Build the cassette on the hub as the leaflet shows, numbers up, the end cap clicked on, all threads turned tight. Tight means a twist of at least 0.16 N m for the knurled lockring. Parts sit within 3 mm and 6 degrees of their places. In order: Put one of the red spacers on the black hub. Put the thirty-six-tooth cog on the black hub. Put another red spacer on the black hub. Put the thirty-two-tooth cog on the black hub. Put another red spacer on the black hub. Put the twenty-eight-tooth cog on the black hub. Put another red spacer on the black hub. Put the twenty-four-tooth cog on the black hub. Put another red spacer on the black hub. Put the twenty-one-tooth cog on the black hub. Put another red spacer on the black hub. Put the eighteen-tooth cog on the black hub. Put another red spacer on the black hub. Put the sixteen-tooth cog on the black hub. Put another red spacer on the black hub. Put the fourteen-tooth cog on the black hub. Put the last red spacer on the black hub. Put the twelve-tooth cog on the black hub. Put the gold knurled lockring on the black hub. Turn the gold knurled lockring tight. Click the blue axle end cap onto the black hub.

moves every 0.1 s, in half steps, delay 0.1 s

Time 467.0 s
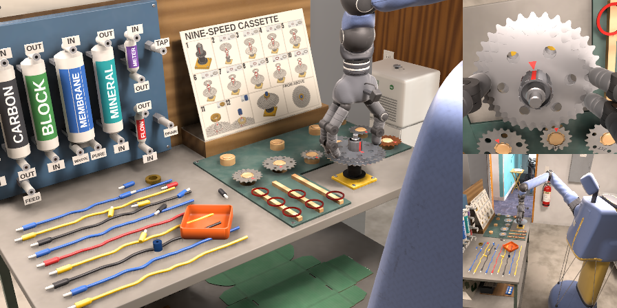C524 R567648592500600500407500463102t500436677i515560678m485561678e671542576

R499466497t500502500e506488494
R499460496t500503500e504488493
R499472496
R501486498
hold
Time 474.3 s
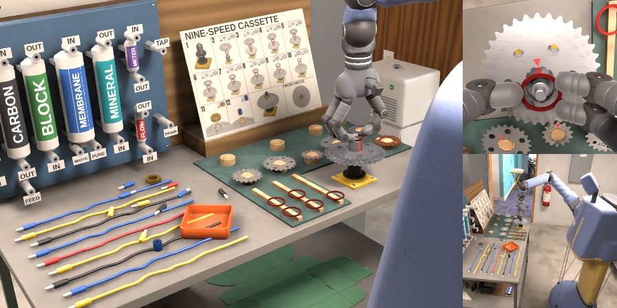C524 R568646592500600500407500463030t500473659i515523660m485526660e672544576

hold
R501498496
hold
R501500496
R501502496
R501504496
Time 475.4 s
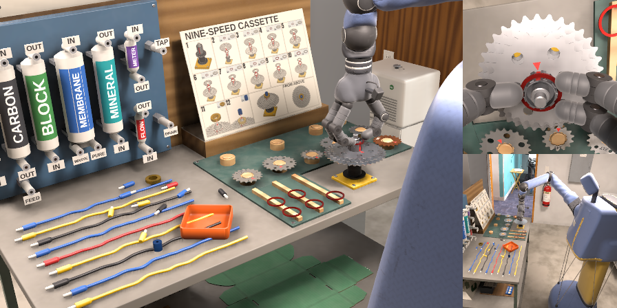C524 R568648592500600500407500463030t500472659i515523660m485526660e672545576

R501508496
R499506497
R499506497
R499508497
R501508496
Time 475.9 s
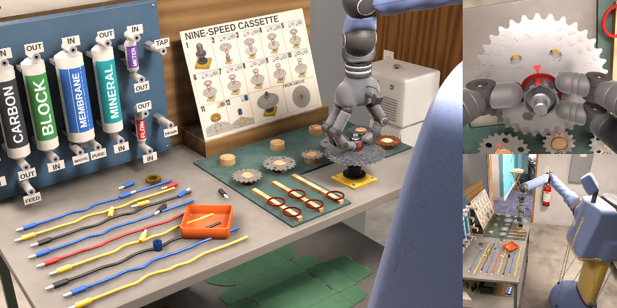C524 R568651592500600500407500463030t500472659i515523660m485526660e672546577

R501506496
hold
R499500497
hold
hold
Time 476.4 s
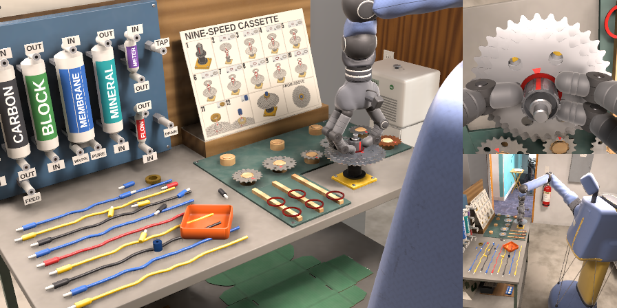C524 R568653592500600500407500463030t500472659i515523660m485526659e672547577

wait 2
Rt500502500i500499500m500499500
Rt500499500i500499500m500499500
Rt500498500i500502500m500502500
Rt500497500i500503500m500503500
Rt500495500i500505500m500505500
Rt500495501i500507500m500506500
Rt500495501i500508500m500506501
Rt500496501i500507501m500505501
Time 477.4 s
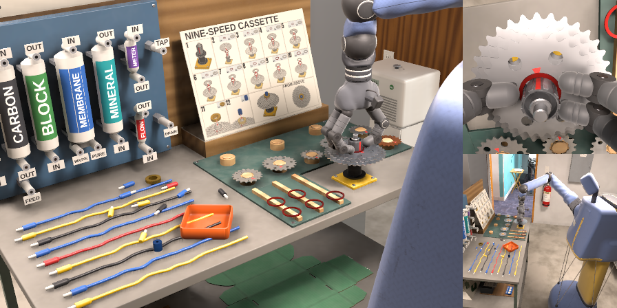C524 R568653592500600500407500463038t500468658i515527660m485530659e672547577

Rm500504501
Rt500499500i500501500m500501501
Rt500499501i500499500m500499500
Rt500501500i500497499m500497499
Rt500504500i500496499m500495499
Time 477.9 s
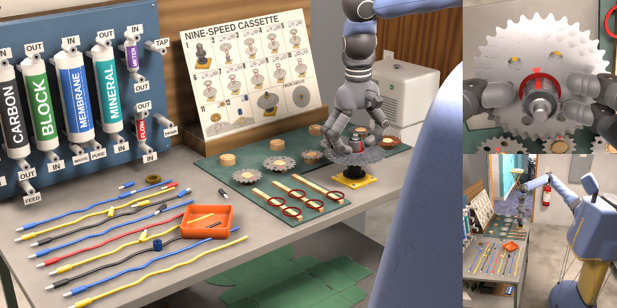C524 R568653592500600500407500463045t500465659i515532660m485533660e672547577

Rt500504499i500496499
Rt500504499
Ri500499500
Rt500498500i500503501m500503501
Rt500497501
hold
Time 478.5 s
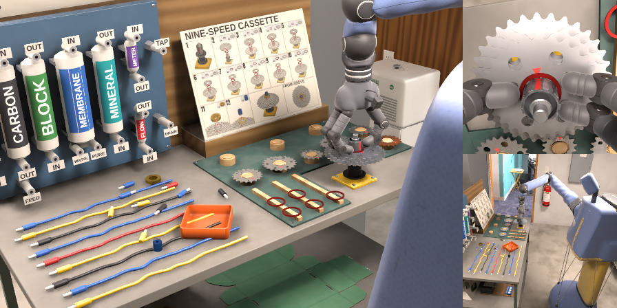C524 R568653592500600500407500463038t500469658i515529659m485529659e672547577

R501488496t500493504i500510507m500510507e505498497
R501472498t500486514i500516519m500516519e508490494
R499450504t500481517i500520518m500520518
R497436509t500487513i500512511m500512511
R496434530t500495506e500478494
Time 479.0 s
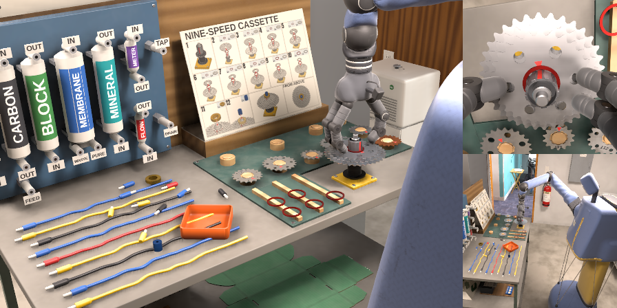C524 R568646593500600500407500463075t500451673i515549677m485549677e673545576

R495442559t500499501e489470496
R493464584t500501499e476472503
R491492596t500499499e467482510
R491518596e463496515
R492534594e463504517
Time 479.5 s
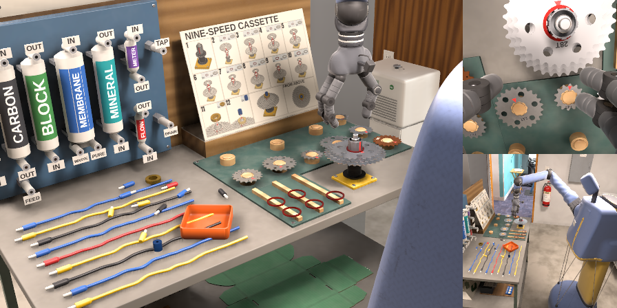C524 R566638612500600499407500463080t500449676i515551678m485551678e668538576

R495544587e462510519
R495546578504500501500e462512519
R495546566e467516518
R496542549e472516516
R498534533e481518513
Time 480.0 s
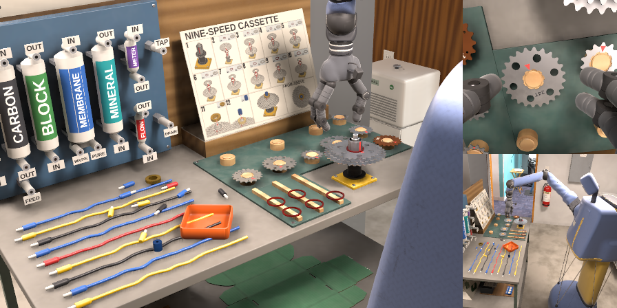C524 R565649633500600499407500463080t500448676i515551678m485551678e657539581

R499526516e492524510
R499514504e499524508
R501506498
hold
hold
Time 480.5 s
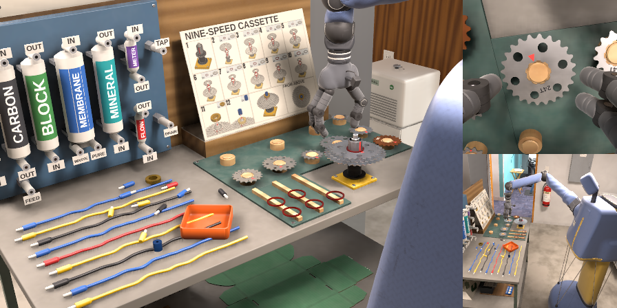C524 R565655637500600500407500463080t500448676i515551678m485551678e655542583

hold
R501508496
R503520497
R503530497e499528508
R501534496e503542511
R501528496
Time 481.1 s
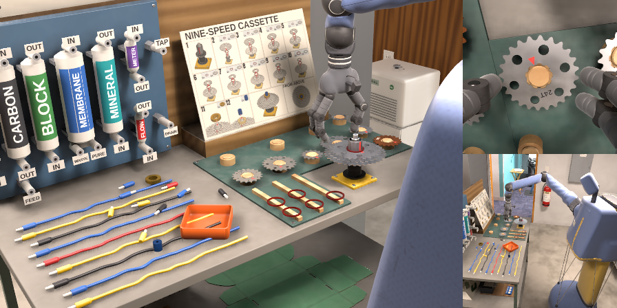C524 R565659637500600500407500463080t500448676i515551678m485551678e656545583

R501518496
hold
hold
R501500498i500499500
Rt500500501m500499500
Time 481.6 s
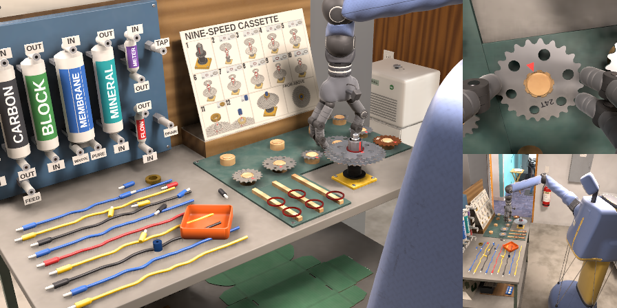C524 R565663637500600500407500463081t500448676i515551678m485551678e656549584

Rt500512500i500491500m500491500
Ri500489500m500490500
Ri500490500m500491500
Rt500505500i500497500
Ri500498500
Ri500499500
Ri499500500m501495500
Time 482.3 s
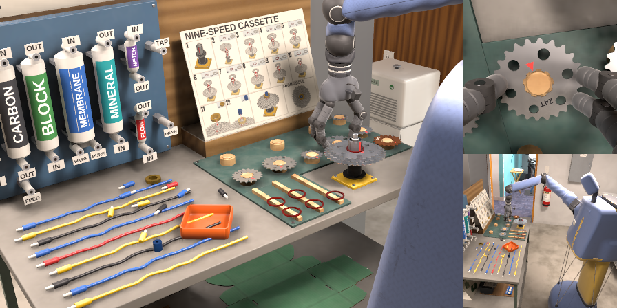C524 R565663637499600500407499463071t500454677i515547678m485547678e656549584

hold
hold
hold
Rt500507500i500492500m500492500
Rt500510499i500489499m500489499
Rt500514498m500488499
Rt500517497i500488499
hold
Rt500517497i500490499m500492499
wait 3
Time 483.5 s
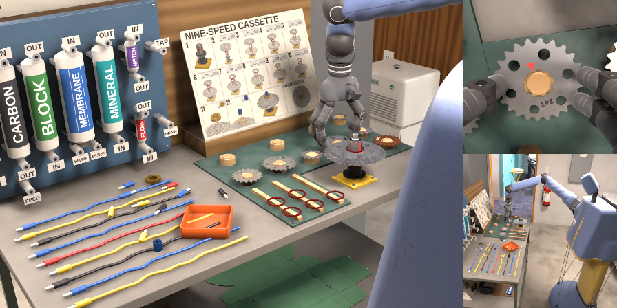C524 R565663637499600500407499463069t500455677i515547678m485548678e656549584

R501490496
R501478496
R500462494
R500448487500502500500
R500436475500506500500
R501428460501508498500e515478488
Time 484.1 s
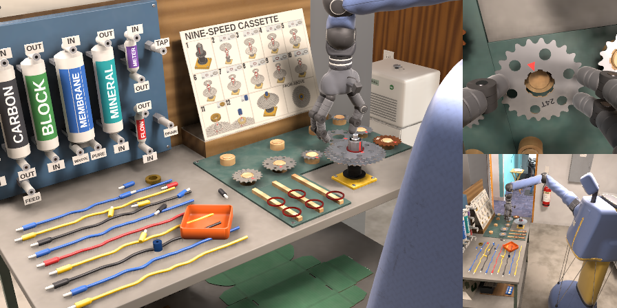C524 R566657636500600500407500464070t500456677i515548679m485548678e658548583

R502428442501510498500
R503432427498512499500
R504440417498512499500e527476482
R504450411498514499500e522462478
R505458403499514497500e522464478
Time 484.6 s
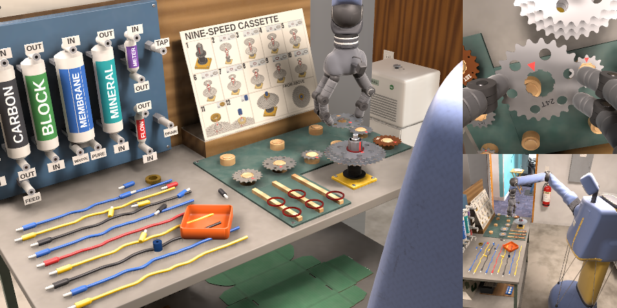C524 R566640621499600501404499473070t500456677i515548679m485548678e666543579

R505468401499512497500e523476480
R506482405498510499500e522488484
R504494417496510499500e518498491
R502512435496508499500e511506497
R501524458
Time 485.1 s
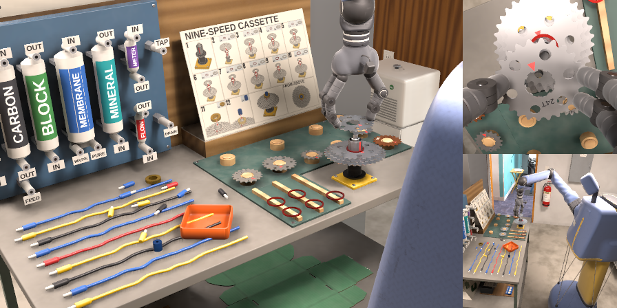C524 R567634597500600501401500483070t500456677i515548679m485548678e672537574

R501526477
R499520491
R499512497
R501506498
R501502496
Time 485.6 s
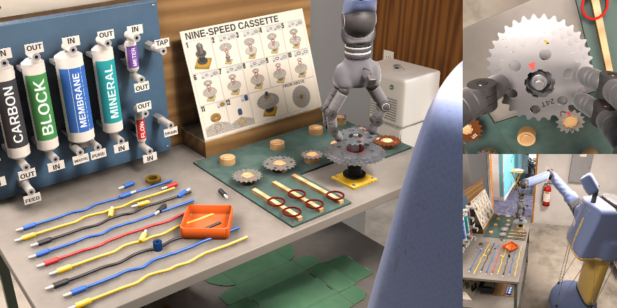C524 R567640592500600500401500485070t500456677i515548679m485548678e672539574

hold
hold
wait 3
R501498498
R501502498
R501504498
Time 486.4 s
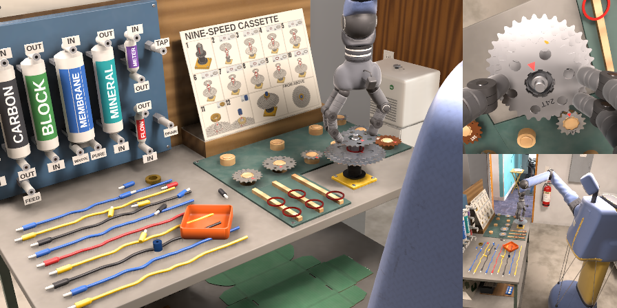C524 R568641592500600500401500485070t500456677i515548679m485548678e672539574

R499502496
R499502496
R499504496
R501506498
R501506498
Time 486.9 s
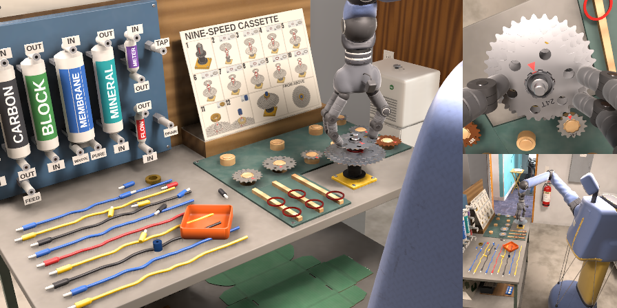C524 R568643592500600500401500485070t500456677i515548679m485548678e672540575

R501506498
R499508496
R499508496
R499506497
R501506498
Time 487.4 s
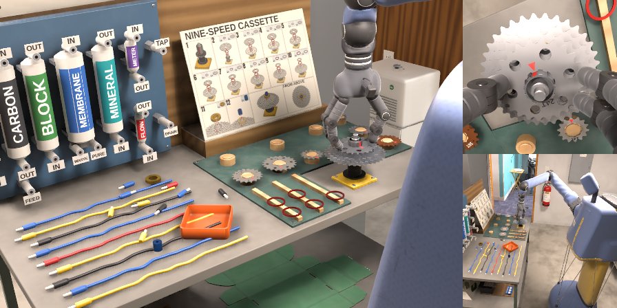C524 R568646592500600500401500485070t500456677i515548679m485548678e672541575

R501506496e504504499
R499504496
hold
hold
Rt500490500i500508500m500508500
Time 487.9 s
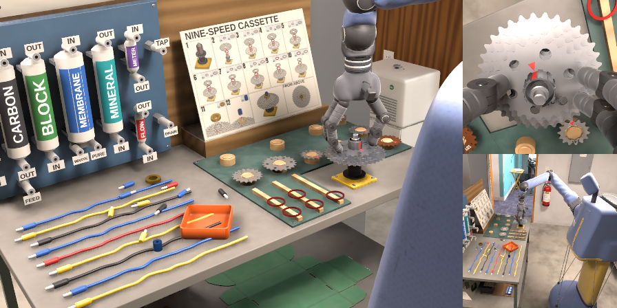C524 R568647592500600500401500485070t500456677i515548679m485548678e671541575

Rt500486500i500512500m500512500
Rt500484500
Rt500486499i500510499m500509499
R501498498t500499500i500500499m500499500
Rt500505500i500496500m500496500
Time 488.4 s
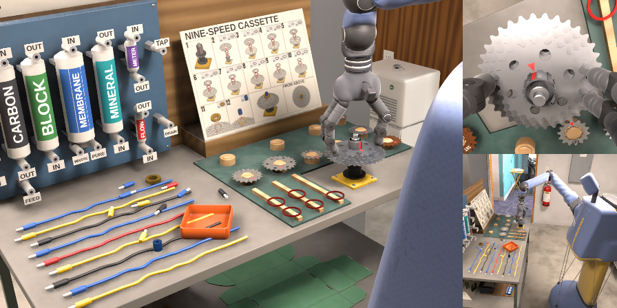C524 R567647592500600500401500485098t500440677i515560678m485560678e672541575

Rt500508500i500495500m500495500
hold
Rt500503500m500498500
Ri500499500
hold
Rt500502500
Rt500503500
R501488498t500504500
R501478498
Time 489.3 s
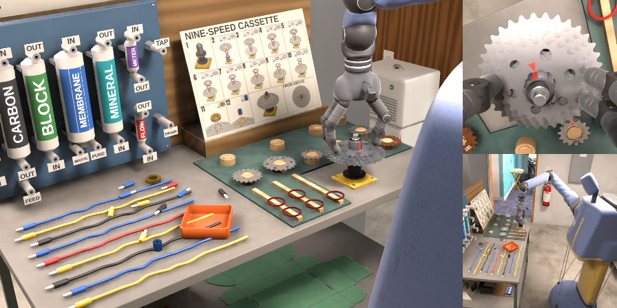C524 R568647592500600500401500485084t500448677i515555678m485555678e672541575

R499466496t500500499
R499460496t500498500
R499470497
hold
Rt500499500
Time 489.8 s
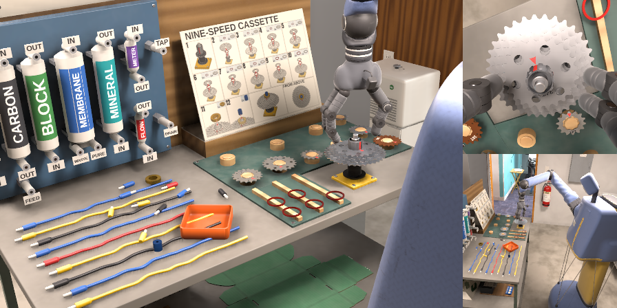C524 R568640592500600500401500485083t500449676i515555678m485555678e673540574

hold
hold
hold
R497482491t500508494i500492500m500492500
R491468482t500512488i500488495m500488495e499486496
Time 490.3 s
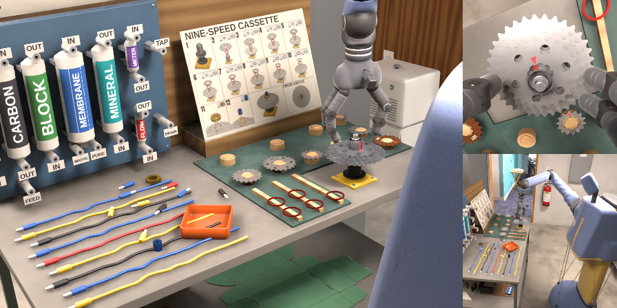C524 R568640592500600500401500485084t500448676i515555678m485555678e672540574

R478466463t500512487i500488493m500488493e491476497
R468476445t500512487i500488486m500488485e479474501
R457492427t500508492i500488486m500488486e464474507
R451510419t500506498i500498499m500498499e456478511
R454536422t500501505i500498503m500498503e453490516
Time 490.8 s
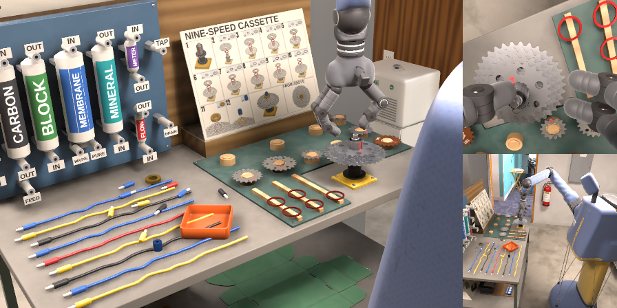C524 R560635579500600501401500485045t500467659i515534663m485534663e667532574

R463560433499498502500t500494505i500498497m500498497e458506520
R472576451t500496499i500498493m500498493e463520524
R482580467t500500495e469530524
R492570480t500504495i500499497m500499497
R497558489t500503497i500497499m500497499e496548520
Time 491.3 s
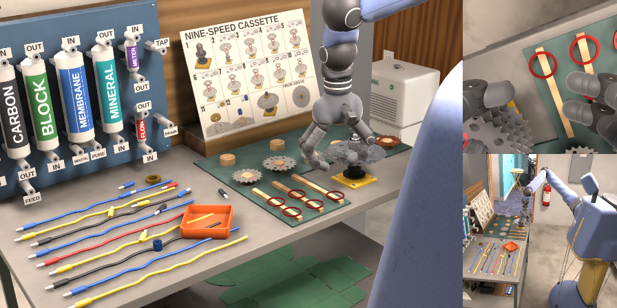C524 R552653566501600501401501484046t500465660i515534661m485534661e653532579

R500540494m500497500e505550516
R501526496t500498502m500499500e509542511
R501512498t500500501e509526505
Rt500501500e508516503
hold
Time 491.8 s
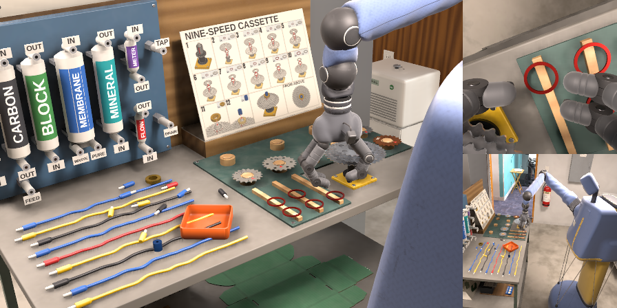C524 R551661566500600500401500484043t500466659i515531660m485531660e651540583

hold
hold
hold
R499508496
R499520496
R499530496
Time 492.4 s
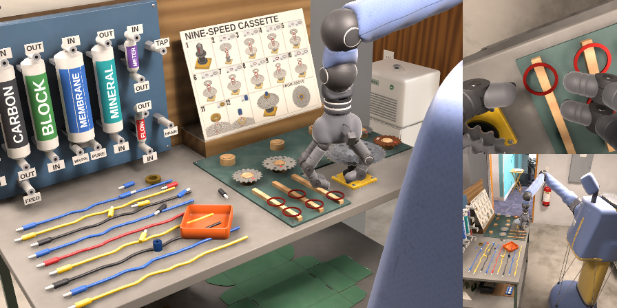C524 R551663565500600500401500484041t500467659i515531660m485531660e651541583

R501534498e501532509
R501528498e503540509
R501518498e504538508
R499506496
hold
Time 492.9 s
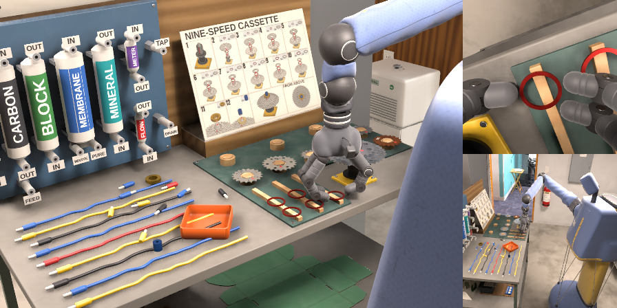C524 R551670565500600500401500484041t500467659i515531660m485532660e650547586

R499496497
hold
hold
hold
Rt500509500i500492500m500492500
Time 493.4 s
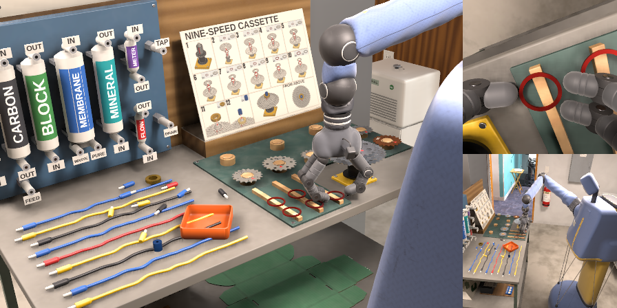C524 R551670565500600500401500484041t500467659i515531660m485532660e650548586

Rt500501500i500499500m500499500
Rt500502499i500498499m500498499
Rt500497500i500495500m500499500
Ri500495500m500500501
Rm500501500
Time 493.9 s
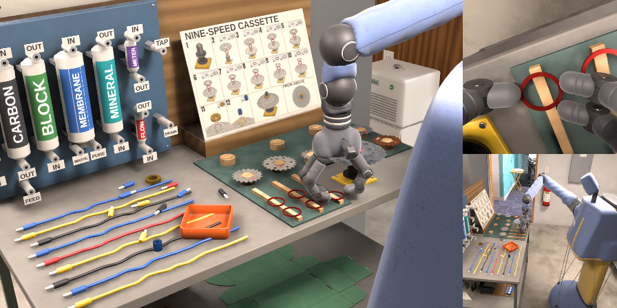C524 R551670565500600500401500484034t500470658i515526660m485528660e650548586

Ri500495500m500501500
Rt500503499i500499499m500498499
Rt500504500i500497500m500497500
Rt500501500i500501500m500495500
Rm500495500
Rt500501500m500501500
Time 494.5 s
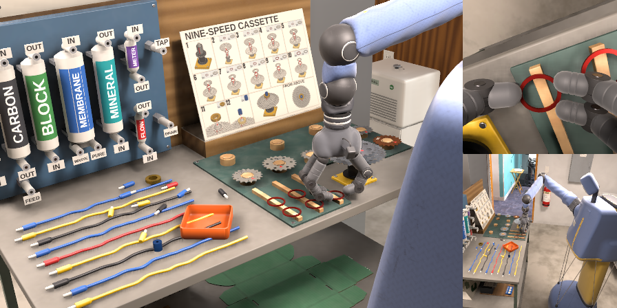C524 R551670565500600500401500484030t500471659i515522660m485526660e650548586

Rt500503499i500498499m500500499
Rt500504499i500497499m500499499
hold
hold
Rt500503499m500497500
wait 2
R501492498
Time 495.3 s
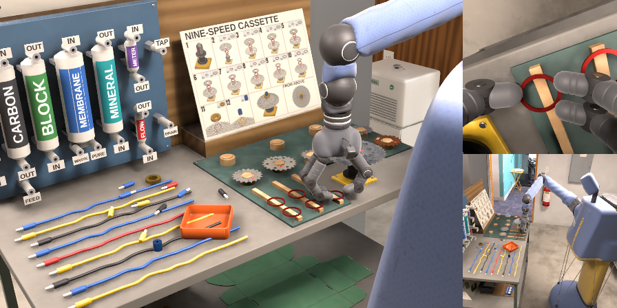C524 R551670565500600500401500484030t500472659i515522660m485526660e650548586

R501484496
R503466491
R504446489
R508432496
R511424512e531478483
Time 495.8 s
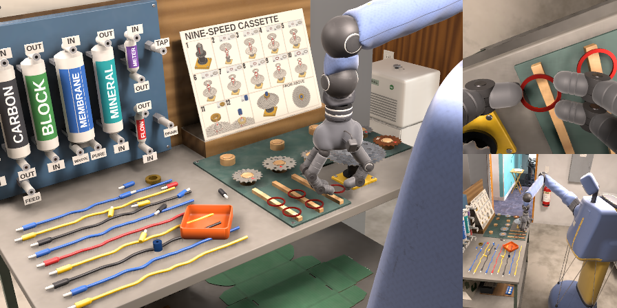C524 R552664564499600500401499484030t500472659i515522660m485526660e653546584

R518420533e540482480
R527420551e547490478
R536430562
R541440573e551502479
R542458577e543492478
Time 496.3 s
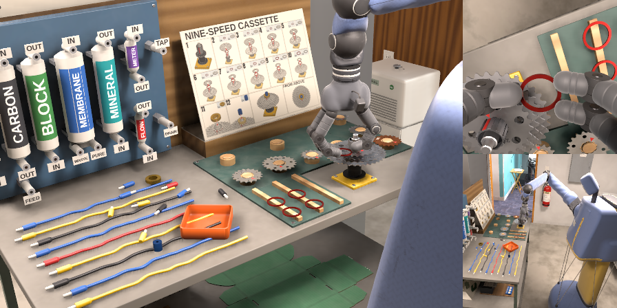C524 R558644574499600500401499484030t500472659i515522660m485526660e665543579

R540476576e534488480
R534504557e523502489
R524526537e513514498
R511532516
R503526503
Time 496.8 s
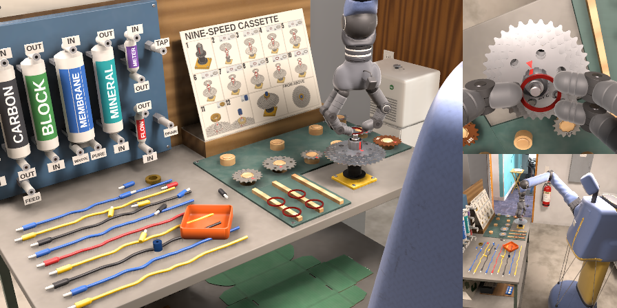C524 R567642591499600499401499484030t500472659i515522660m485526660e673542575

R499514497
hold
R501496496
hold
hold
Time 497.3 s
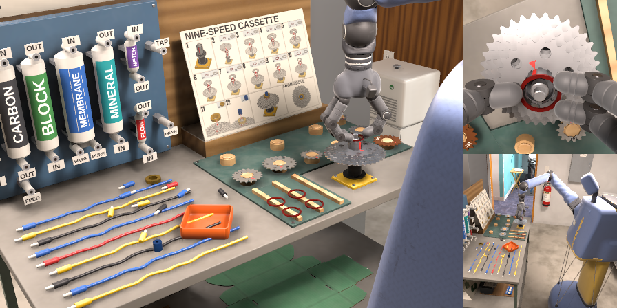C524 R568646592500600500401500484030t500472659i515522660m485526660e673544576

hold
R499498496
R500498494
R502498494
R501500496
R501502496
